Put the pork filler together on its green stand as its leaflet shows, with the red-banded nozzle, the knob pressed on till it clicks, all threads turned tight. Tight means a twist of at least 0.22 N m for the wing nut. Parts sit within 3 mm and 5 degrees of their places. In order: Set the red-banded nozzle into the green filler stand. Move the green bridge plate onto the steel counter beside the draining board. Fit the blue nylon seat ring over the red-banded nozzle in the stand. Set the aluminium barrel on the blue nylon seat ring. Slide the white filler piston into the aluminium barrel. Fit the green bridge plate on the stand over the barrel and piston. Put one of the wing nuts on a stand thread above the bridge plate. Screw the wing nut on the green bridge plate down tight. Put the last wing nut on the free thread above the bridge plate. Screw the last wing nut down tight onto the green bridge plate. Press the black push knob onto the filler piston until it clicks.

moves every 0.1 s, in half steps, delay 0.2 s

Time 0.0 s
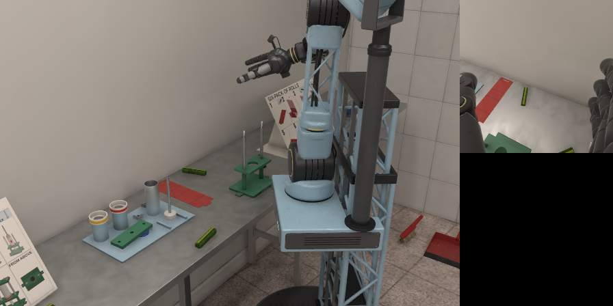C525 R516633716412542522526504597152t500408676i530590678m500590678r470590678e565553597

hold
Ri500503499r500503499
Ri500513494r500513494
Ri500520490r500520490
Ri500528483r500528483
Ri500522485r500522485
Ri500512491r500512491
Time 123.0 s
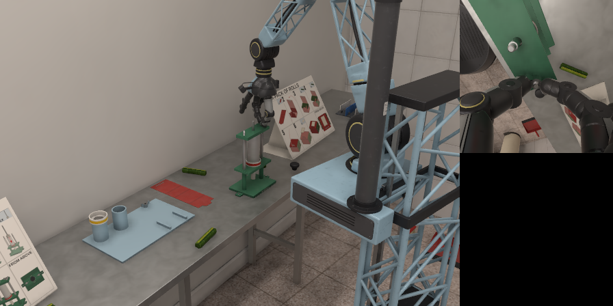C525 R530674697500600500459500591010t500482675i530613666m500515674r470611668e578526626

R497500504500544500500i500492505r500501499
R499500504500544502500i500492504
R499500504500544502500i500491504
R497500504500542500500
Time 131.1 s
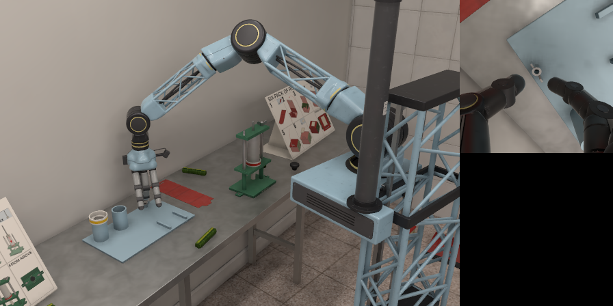C525 R420723646500600500533500405030t500473676i530625657m500526678r470625657e516589654

R500500500
hold
hold
R500504500
R500508498
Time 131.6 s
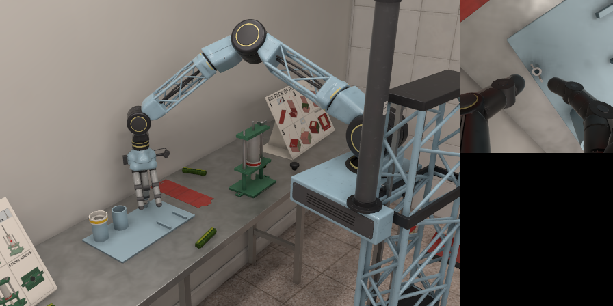C525 R420723646500600500533500406030t500473676i530625657m500526678r470625657e516589655

R502510498
R502510498
R502510500
R500510500
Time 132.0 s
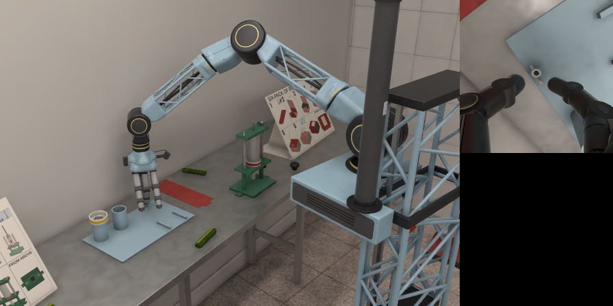C525 R420725646500600500533500405030t500473676i530625657m500526678r470625657e516590655

R500508500
R500510500
R500512500
R500512500
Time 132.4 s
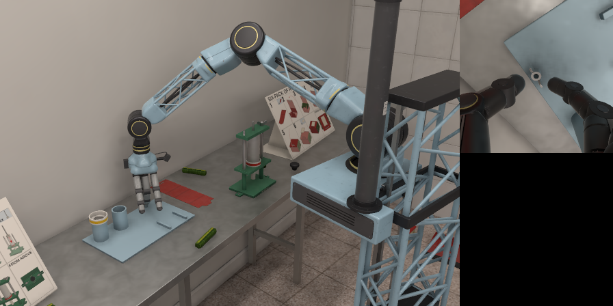C525 R420727646500600500533500406030t500473676i530625657m500526678r470625657e515591655

R500510500
R500510500
R500512500
R502512500
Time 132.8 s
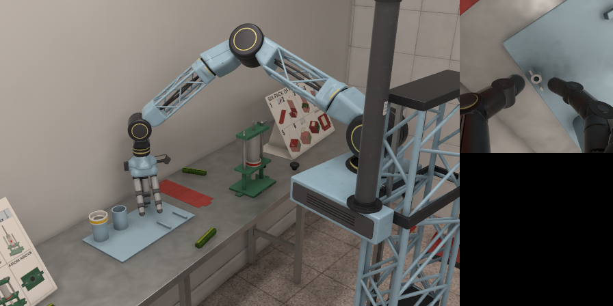C525 R420730646500600500533500406030t500473676i530625657m500526678r470625657e514592655

R502512500
R500512500
R500512500
R500510500
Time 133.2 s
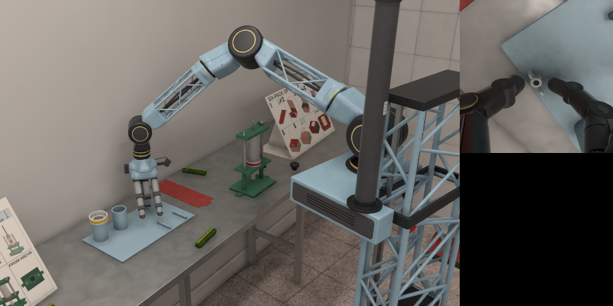C525 R420732646500600500533500406030t500473676i530625657m500526678r470625657e514594655

R500500500m500500501
hold
hold
R502500500
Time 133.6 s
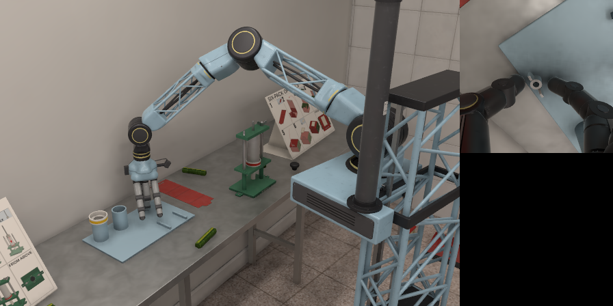C525 R420733646500600500533500406030t500473676i530625657m500525678r470625657e513595655

hold
Rm500501501
Rm500500501
Rt500504500m500497500
Rt500505500m500495500
Rm500494500
Rt500505500
Rt500499500m500493499
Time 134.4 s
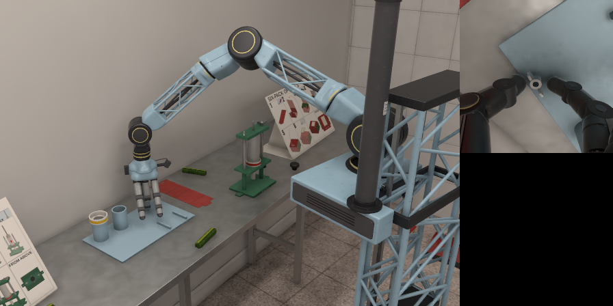C525 R420733646500600500533500406026t500475676i530625657m500524678r470625657e513595655

Rt500499500m500493499
Rt500499500m500494500
Rm500495500
Rm500495500
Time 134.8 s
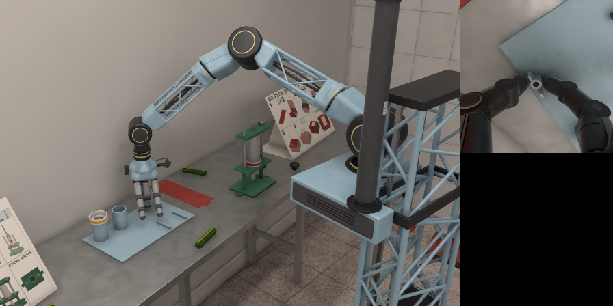C525 R420733646500600500533500406019t500477676i530625657m500519678r470625657e513595655

Rm500494499
Rm500493499
Rm500494500
Rm500494500
Rt500503499m500496498r500499501
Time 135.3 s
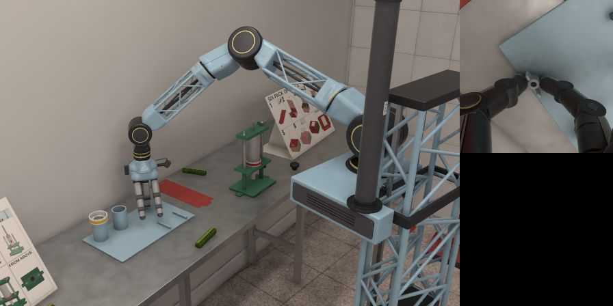C525 R420733646500600500533500406014t500476676i530625657m500514678r470625657e513595655

Rt500506498i500497502m500492496r500495504
Rt500509497i500493506m500488494r500493506
Ri500493506m500489495r500492506
Ri500492506r500492506
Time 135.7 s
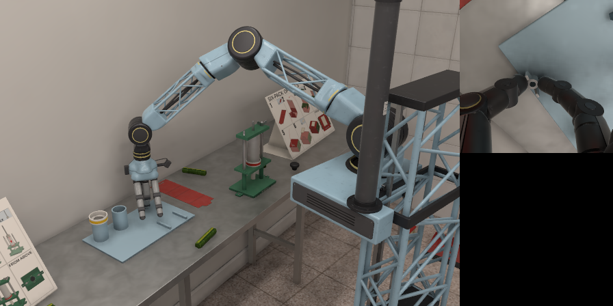C525 R420733646500600500533500406012t500476676i530624657m500512678r470624657e513595655

Ri500492506r500492506
Ri500492506r500492505
Ri500492505r500492505
R500494500i500492505r500492505
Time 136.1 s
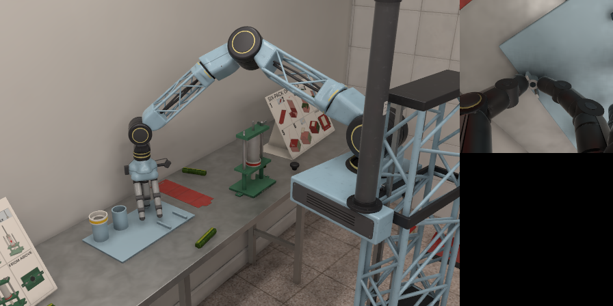C525 R420733646500600500533500406010t500477675i530614666m500511678r470614665e513595655

R502486500r500492505
R506474501i500494503r500492504
R508464502500502500500i500495503r500491504
R519448506500506500500
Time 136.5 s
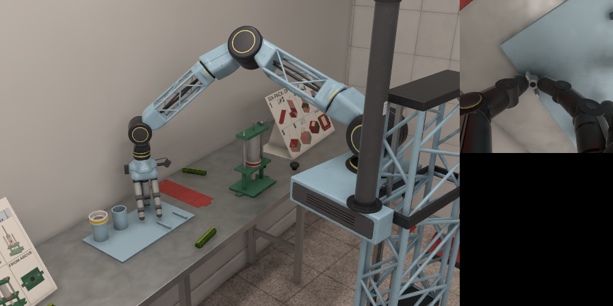C525 R420733646500600500533500406010t500477675i530606671m500511678r470605671e514594655

R538430512500510500500i500496502r500496502
R561416520502518502500i500498501
R578412526501528506500
R586412529502534509500i500499500
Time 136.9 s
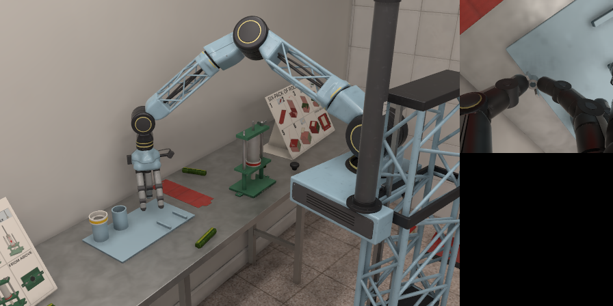C525 R424721647499600501529501404010t500478675i530600674m500511678r470595675e520584655

R588416530502538509500
R588420528500542508500
R588422528498546508500i500497501
R591422532498548508500
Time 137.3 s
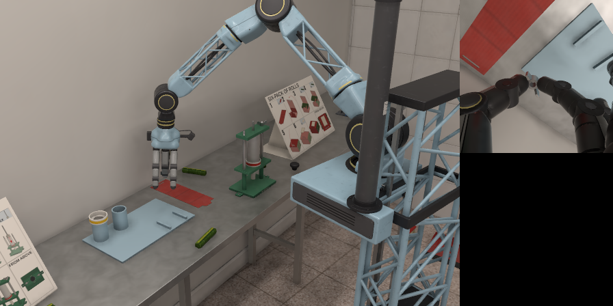C525 R442703653493600504505504400010t500478675i530598675m500511678r470595676e538561652

R593422533497552505500
R595424533496554501500
R599428534493556496500
R601432536491556494500
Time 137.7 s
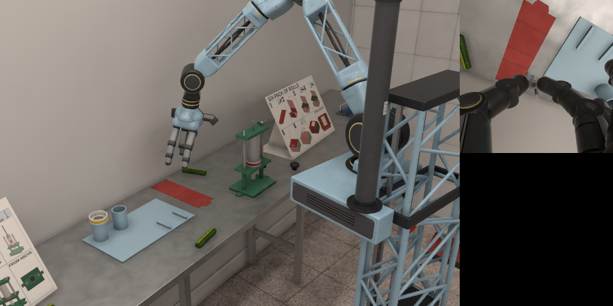C525 R461686660488599507469503405010t500478675i530595676m500511678r470595676e557542643

R600434538490556490500
R600436538488552487500
R601442536488548489500
R597454536492540490500
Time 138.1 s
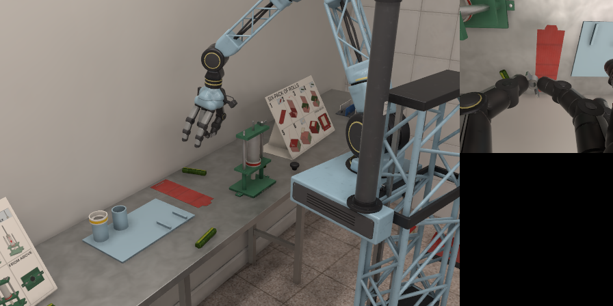C525 R483671667492600506433499426010t500478675i530595676m500511678r470595676e574530631

R582470530493530493500
R559494522495520495500
R538516516499512496500
R521524508
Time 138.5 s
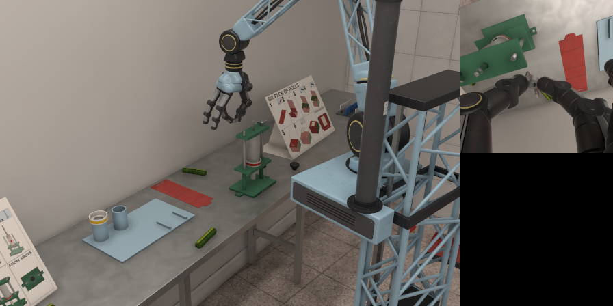C525 R503660673499600501414499449010t500478675i530595676m500511678r470595676e584524623

R507516504
R502504500500500500500
hold
hold
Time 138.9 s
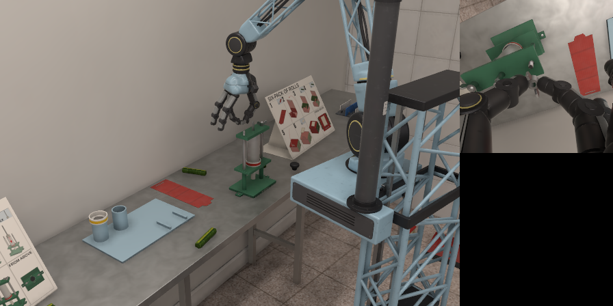C525 R508664675500600500411500454010t500478675i530595676m500511678r470595676e585524623

hold
R500502500
R502504498
R505508497e504502509
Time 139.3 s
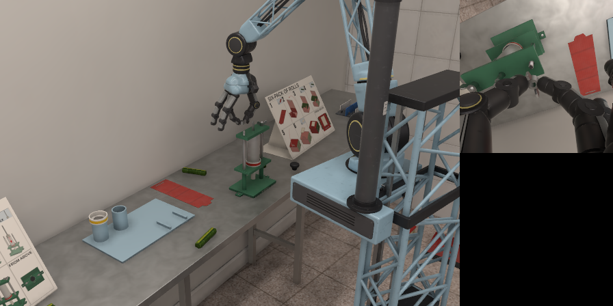C525 R508664675500600500411500454010t500478675i530595676m500511678r470595676e585524623

R505510497e504502509
R505510497
R503508495
R505508495
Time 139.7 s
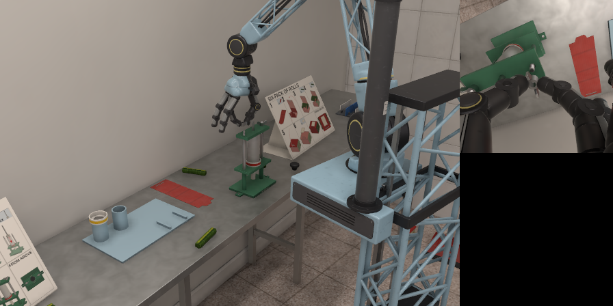C525 R509666675500600500411500454010t500478675i530595676m500511678r470595676e585524624

R505510497
R504510499
R502510498
R502510498
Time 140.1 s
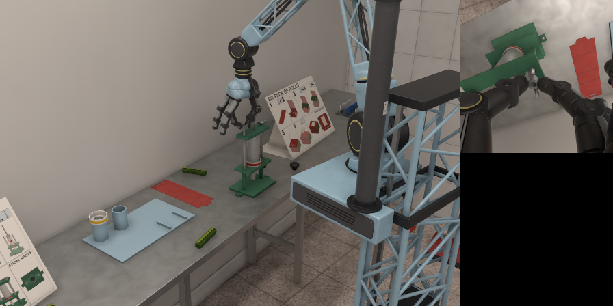C525 R510668674500600500411500454010t500478675i530595676m500511678r470595676e585524625

R500512500
R500512500
R500510500
R500510500
